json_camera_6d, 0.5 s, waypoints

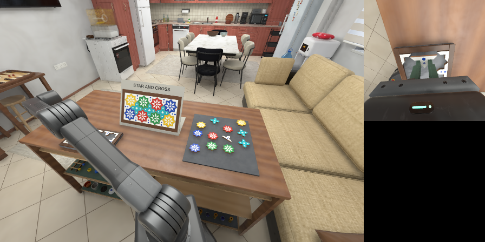R -644 66 825, 0 77 64, 21 -62 75, 18. Base. Camera 633, 0 -77 -64
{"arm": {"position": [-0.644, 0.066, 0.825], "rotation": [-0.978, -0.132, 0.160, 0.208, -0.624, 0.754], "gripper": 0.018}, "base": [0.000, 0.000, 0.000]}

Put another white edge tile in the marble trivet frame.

{"arm": {"position": [-0.649, 0.069, 0.828], "rotation": [-0.976, -0.139, 0.166, 0.217, -0.622, 0.752], "gripper": 0.009}, "base": [0.000, 0.000, 0.000]}
